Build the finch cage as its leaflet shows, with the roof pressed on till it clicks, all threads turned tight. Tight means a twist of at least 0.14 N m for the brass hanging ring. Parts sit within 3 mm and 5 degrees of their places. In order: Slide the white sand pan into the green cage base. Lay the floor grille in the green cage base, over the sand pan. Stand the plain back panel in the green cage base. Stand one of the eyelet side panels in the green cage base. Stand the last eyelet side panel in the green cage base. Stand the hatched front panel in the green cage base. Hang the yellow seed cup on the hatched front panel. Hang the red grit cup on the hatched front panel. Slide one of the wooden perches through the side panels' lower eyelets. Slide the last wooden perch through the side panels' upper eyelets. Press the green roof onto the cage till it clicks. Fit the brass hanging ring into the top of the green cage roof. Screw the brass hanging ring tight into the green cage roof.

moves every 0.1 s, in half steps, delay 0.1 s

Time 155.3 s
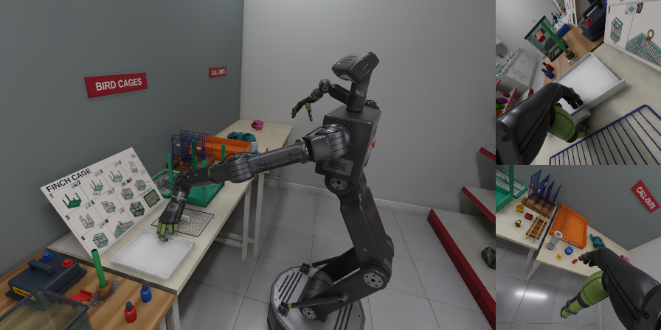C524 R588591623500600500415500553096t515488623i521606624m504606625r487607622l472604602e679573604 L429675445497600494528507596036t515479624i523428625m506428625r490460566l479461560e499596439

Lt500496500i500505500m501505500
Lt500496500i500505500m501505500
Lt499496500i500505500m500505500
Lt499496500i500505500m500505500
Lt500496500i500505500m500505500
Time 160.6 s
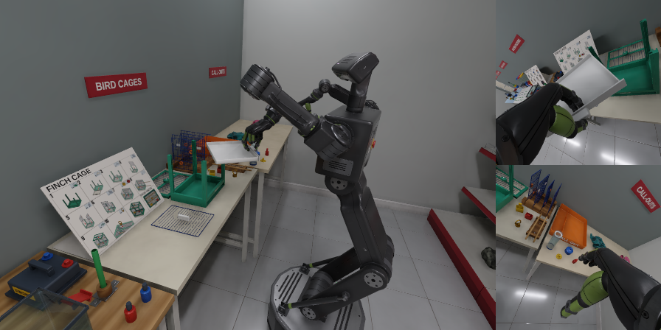C524 R588591623500600500415500553096t515488623i521606624m504606625r487607622l472604602e678573604 L514605511491599496596510525018t515471624i524437625m506438625r490457556l478459551e511528462

L517598508500524500500e475560545
L504606499500524500500
L504608499500524500500
L506608499500524500500
L508606502500524500500e474600523
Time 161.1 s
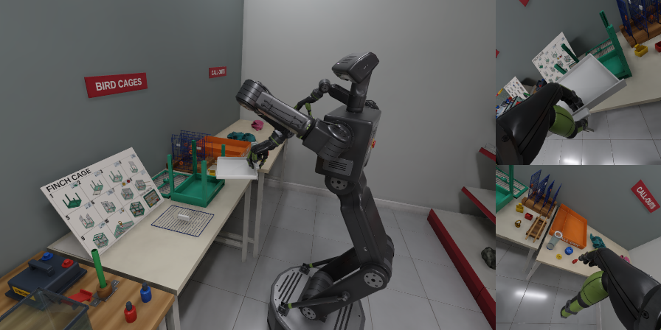C524 R587591623500600500415500553096t515488623i521606624m504606625r487607622l472604602e678573604 L517632514490599497599510503018t515471624i524437625m506438625r490457556l478459551e505546473

L508606502501524502500e467624502
L506608499501524502500e472636487
Re498500501 L504604499501524502500t502475491e483632476
L504596499500522500500e493618470
L502574499500516502500e499594469
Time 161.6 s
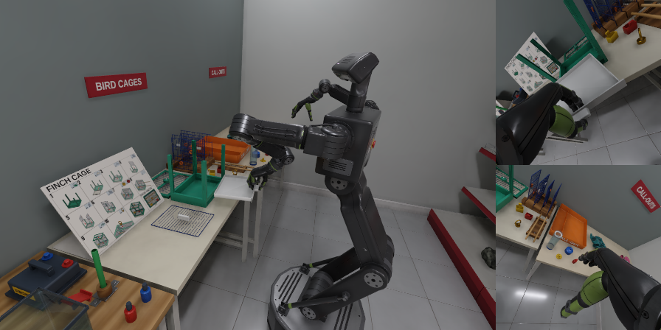C524 R588591623500600500415500553096t515488623i521606624m504606625r487607622l472604602e678573604 L519661516489599499598510481018t515471624i524438625m506437625r490457556l478459551e499579470

L502552499501510502500e504568476
L500524500501506502500e503532488
hold
hold
hold
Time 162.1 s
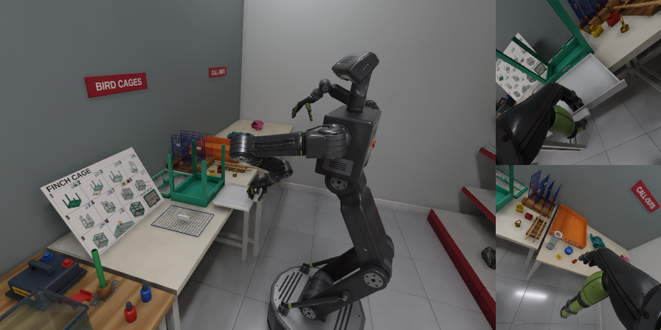C524 R588591623500600500415500553096t515488623i521606624m504606625r487607622l472604602e678573604 L519671516489599500596511474018t515471624i524438625m506437625r490457556l478459551e499588466

hold
hold
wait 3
L488500497502502499500e497510477
L478504499505502497500e494516457
L474506498505502497500
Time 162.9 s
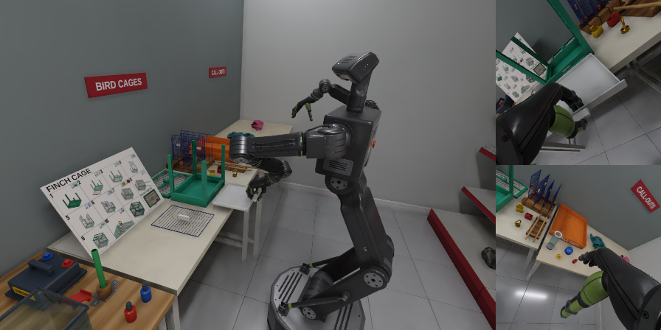C524 R588591623500600500415500553096t515488623i521606624m504606625r487607622l472604602e678573604 L517672516490599501596510473018t515471624i524438625m506437625r490457556l478459551e499590462

L478504499505502497500
L486500499504502499500
hold
hold
hold
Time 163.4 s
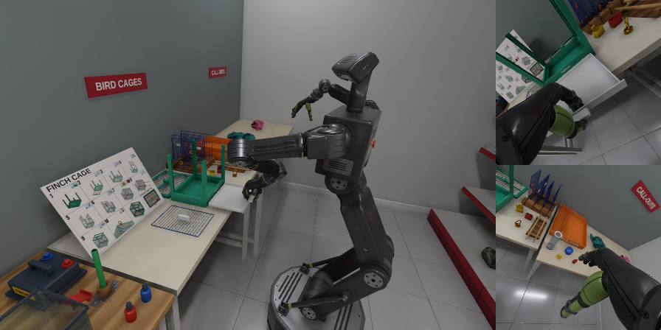C524 R588591623500600500415500553096t515488623i521606624m504606625r487607622l472604602e678573604 L514672516491600504596509472018t515471624i524438625m506437625r490457556l478459551e498589458

hold
L496498501498500500500
L489500504
L486498505
L487498503500500502500
L490498500
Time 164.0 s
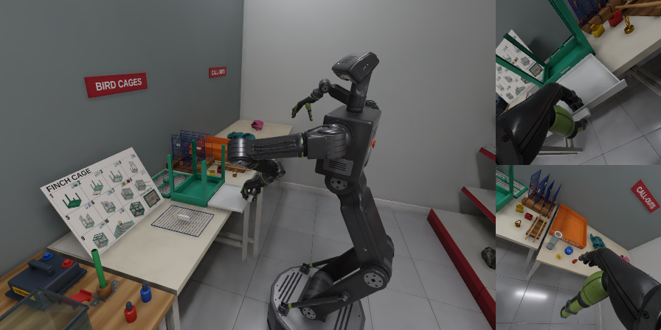C524 R588591623500600500415500553096t515488623i521606624m504606625r487607622l472604602e678573604 L511673517492600503596509472018t515471624i524438625m506437625r490457556l478459551e498589458

hold
hold
hold
hold
hold
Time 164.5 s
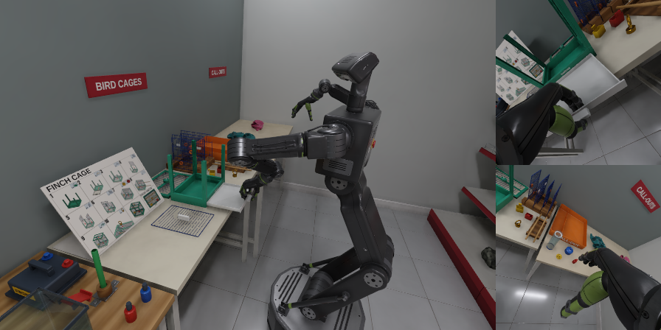C524 R588591623500600500415500553096t515488623i521606624m504606625r487607622l472604602e678573604 L510673518491600502596509472018t515471624i524438625m506437625r490457556l478459551e498589458

L481498504
L458498511e497484497
L443498513e495480495
L441498513e496482493
L441498513
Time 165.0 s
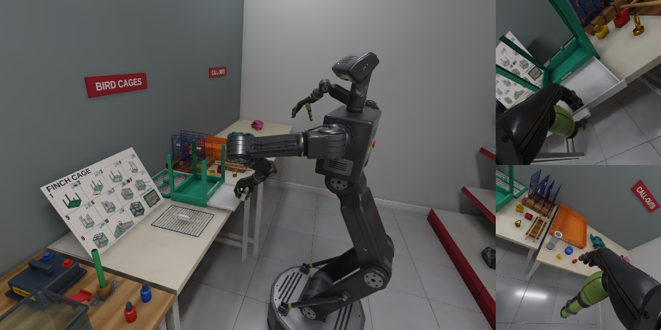C524 R588591623500600500415500553096t515488623i521606624m504606625r487607622l472604602e678573604 L500673521492600502596509472018t515471624i524438625m506437625r490457556l478459551e497585457

L441496515
L441498515
L443498515
L450498513e499492504
L459498509t501481494i498511497m500510496e500494508
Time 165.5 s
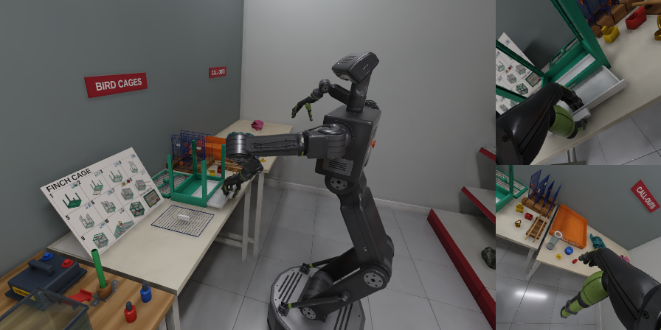C524 R588591623500600500415500553096t515488623i521606624m504606625r487607622l472604602e679573604 L485673525492600503596509472018t515471624i524438625m506437625r490457556l478459551e497584456

L477498503t500493499i499504499m500504499e501498506
Lt500501500i500499500m500499500
Lt500503500i500497500m500497500
Lt500504500i500495500m500495500
Lt500504500i500494500m500494500r500502504l500500503
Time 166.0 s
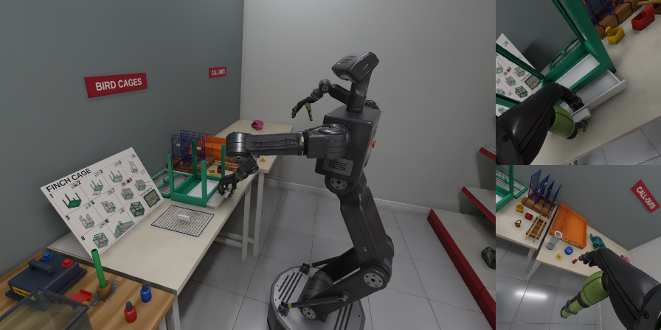C524 R588591623500600500415500553096t515488623i521606624m504606625r487607622l472604602e679573604 L482673526491600503596509472025t514474625i524434626m506434626r490457556l478459551e497583456

L500498498t501502500i500496500m500496500r500501504l500501503
Lr500502507l501502506
Lt500503500i500497500m500497500l500501503
L503496497504500511500r500500503l500500503
L505492497507500524500t500504500i500495500m500495500r500500502l500500502
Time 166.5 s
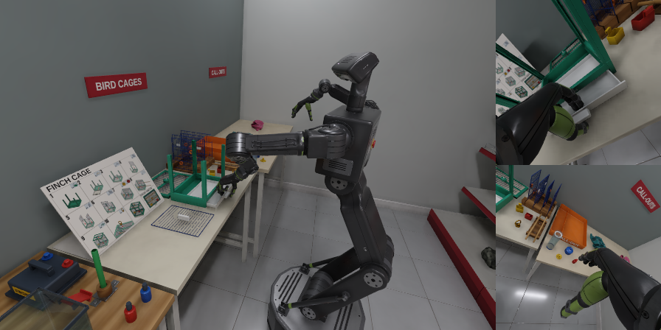C524 R588591623500600500415500553096t515488623i521606624m504606625r487607622l472604602e678573604 L481673526488599504595512472035t515478625i524428626m506428626r490459563l478460557e497584456

L507490497509500531500t500505500i500495500m500495500r500500502e506532501
L507490497510500535500e508542500
L507490497512500538500t500506500i500494500m500494500r500500502l501500501e510544502
L507490497512500536500i500496500m500496500e513544507
L505492497512500536500t500506500i500494500m500494500
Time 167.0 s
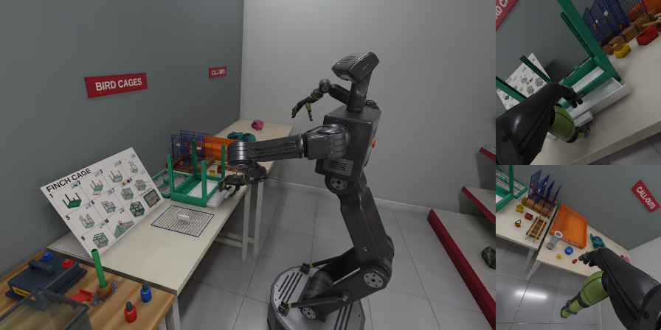C524 R588591623500600500415500553096t515488623i521606624m504606625r487607622l472604602e679573604 L482670526458590512586544475050t515485625i524421626m506420626r490459566l479460559e499594457

L505492497512500536500e516544510
L507492497510500535500e518550504
L503492497511500533500e518550500
L494494501507500524500e515536497
L483496502505500514500
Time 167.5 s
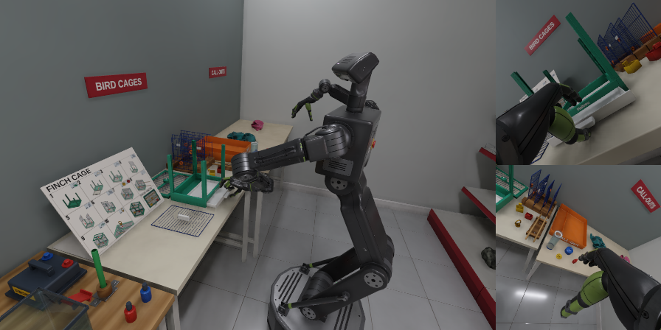C524 R588591623500600500415500553096t515488623i521606624m504606625r487607622l472604602e678573604 L481668526434572519570569480057t515489625i524417626m506417626r490459566l479460559e503605458

L474498504
L471500508
L470498507500500500500
L470498505
L470498505
